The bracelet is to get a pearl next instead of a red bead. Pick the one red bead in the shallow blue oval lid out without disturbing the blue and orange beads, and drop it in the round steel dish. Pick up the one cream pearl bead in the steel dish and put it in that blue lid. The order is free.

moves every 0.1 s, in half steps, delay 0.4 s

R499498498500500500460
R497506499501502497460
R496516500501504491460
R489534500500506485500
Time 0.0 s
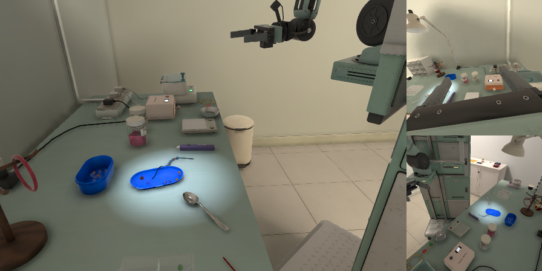C526 R523518481404507474474497596110e595430490

R482552503501510476460
R477568503501512470460
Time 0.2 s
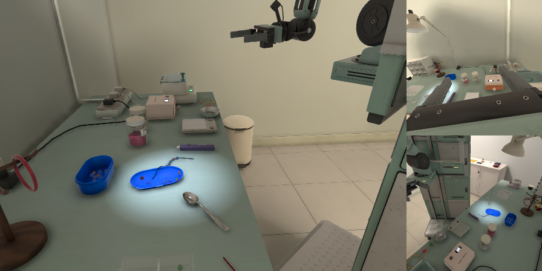C526 R522518481404507474474497597110e595430490

R479574502501514465467
R479576502503516464500
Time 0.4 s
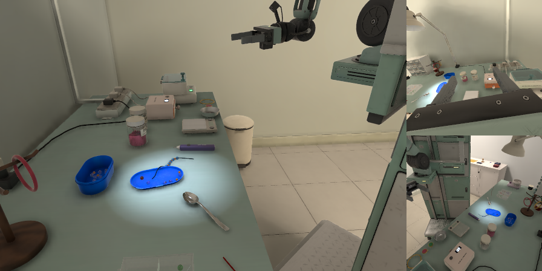C526 R522520481404511476476498597070e595431490

R481578501502516462500
R483578500502516462500
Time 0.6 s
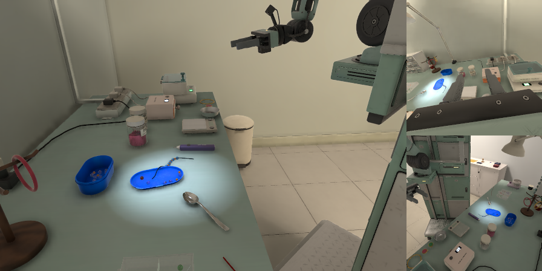C526 R520527482404519479479500598033e592431490

R484578502502516462500
R485578500503516464500
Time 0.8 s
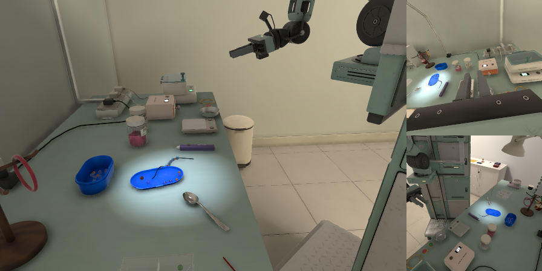C526 R518534482406531484484502599016e589432489

R487580499501516465500
R488576498502514467500
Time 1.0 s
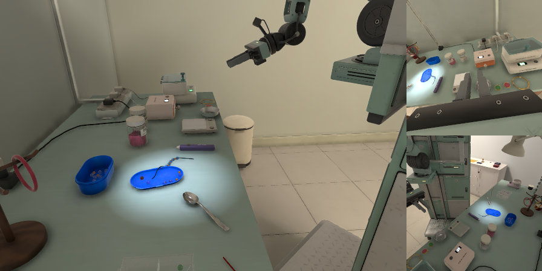C526 R515543482410543489490503599016e584433488

R489568500503512469500
R493556498502512473500
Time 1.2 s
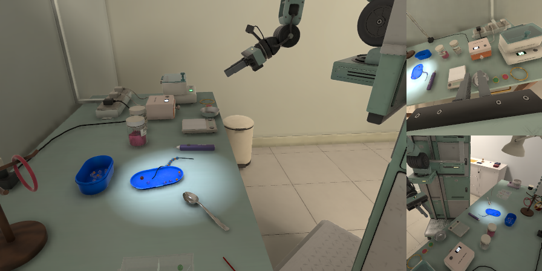C526 R514551483416554495495503600016e579434487

R495546498500510478500
R497532497500506485500e461512472
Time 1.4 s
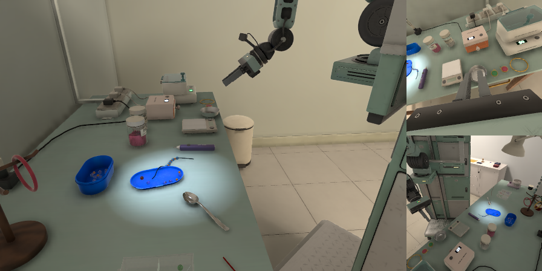C526 R512559483423564499501502600016e573437485

R497522499502504488500e467508472
R497512499502502493500e479504478
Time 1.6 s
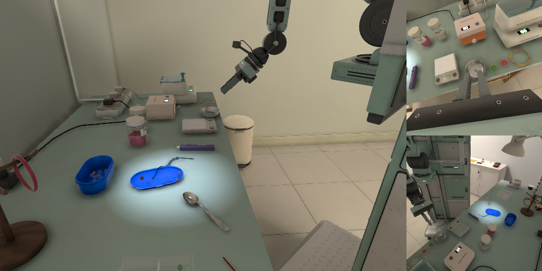C526 R511566483430571503505501600016e567439483

hold
hold
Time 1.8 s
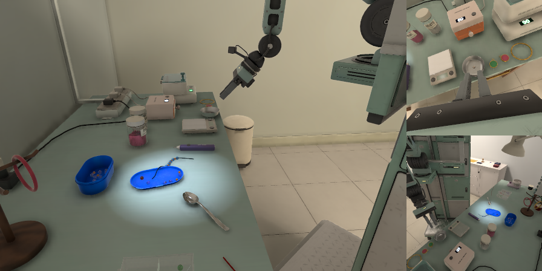C526 R511570483435576505509501600016e562441481

hold
hold
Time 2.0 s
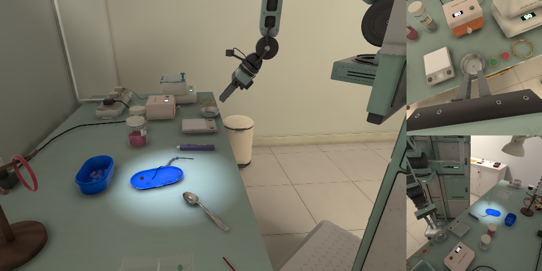C526 R510573483438578506510500600016e559442478

hold
R501496497
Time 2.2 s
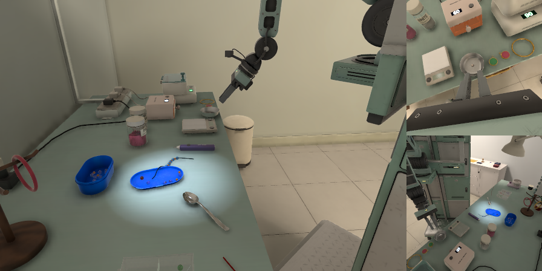C526 R510573483439579506510500600016e558442477

hold
hold
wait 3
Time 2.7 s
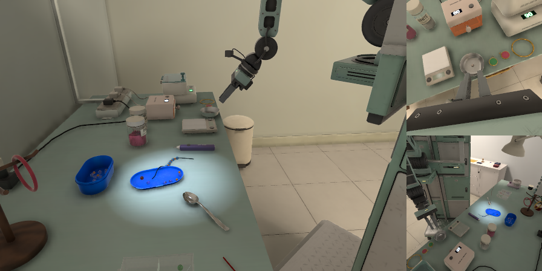C526 R510573483439579506510500600016e558442477

hold
R488506496501500502500
R473516498500500504500
R460530496500500506500
R454540499
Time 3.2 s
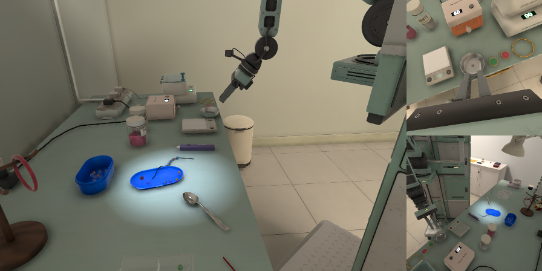C526 R510573483439579506510500600016e558442477

R460542501
R470538501501500502500
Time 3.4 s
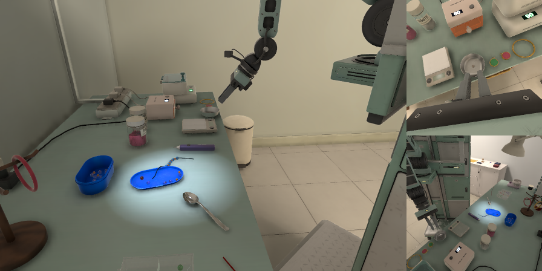C526 R509574482438578506510500600016e557442477

R483528500
R489516500
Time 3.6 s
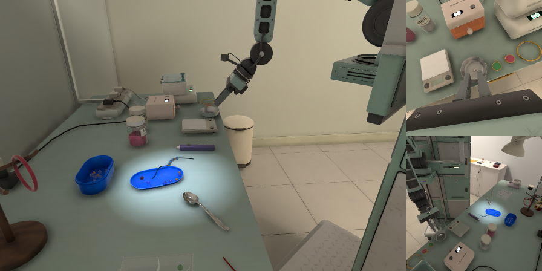C526 R504577482436577506510500600016e554446478

R496506500
hold
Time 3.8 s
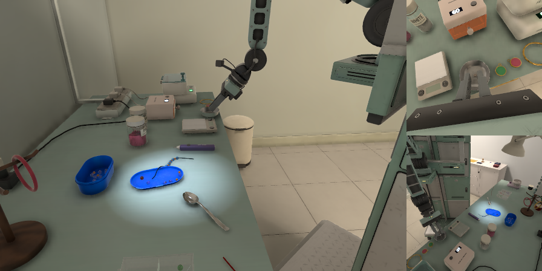C526 R500582483436577506510500600016e550451478

hold
R501500497500500500484
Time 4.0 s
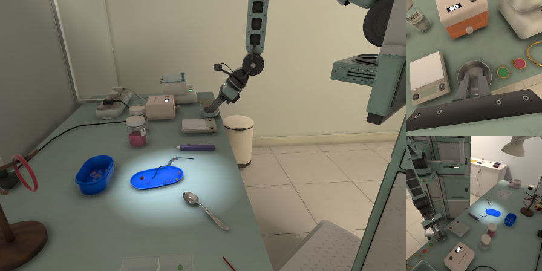C526 R499585483436576506510500600016e547455478

hold
hold
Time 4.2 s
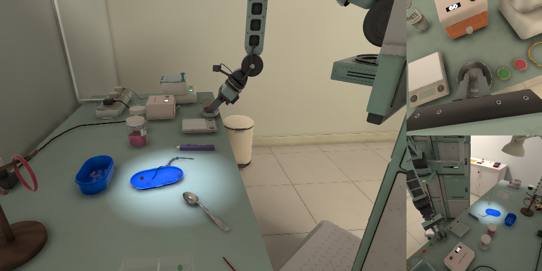C526 R498585483436576506510500600016e547455479

hold
hold
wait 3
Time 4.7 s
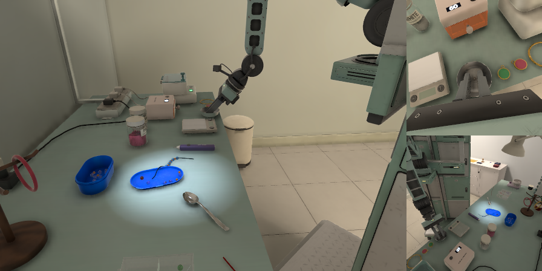C526 R498585483435576506510500600016e547456479

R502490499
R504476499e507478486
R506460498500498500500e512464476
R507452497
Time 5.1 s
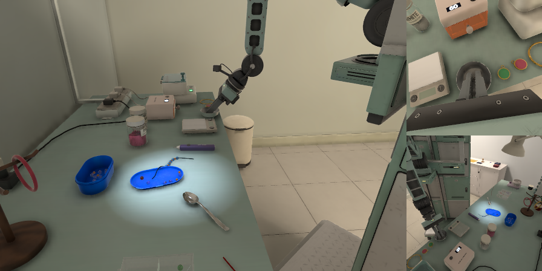C526 R498585483435576506510500600007e547456479

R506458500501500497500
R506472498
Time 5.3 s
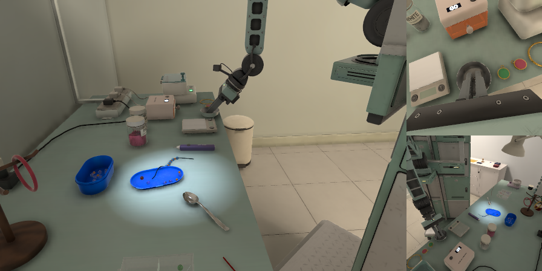C526 R499584483436576506510500600007e547455478

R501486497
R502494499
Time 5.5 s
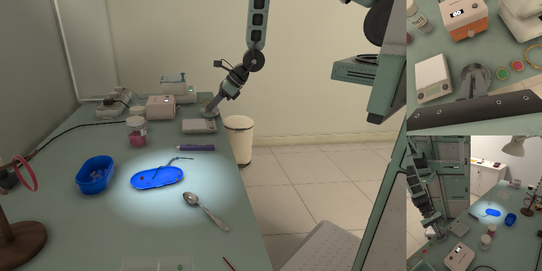C526 R499580482436576506509500600008e548452476

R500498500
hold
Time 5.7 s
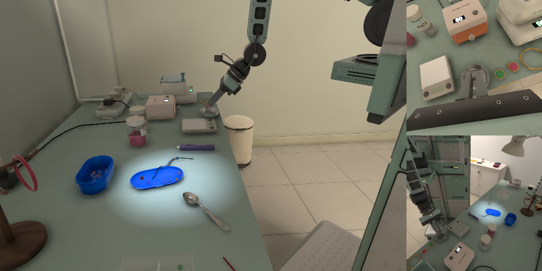C526 R500576482436577506509500600008e550447474

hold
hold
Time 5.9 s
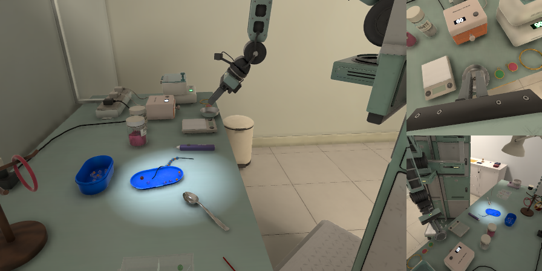C526 R500575482436577506509500600009e551446473

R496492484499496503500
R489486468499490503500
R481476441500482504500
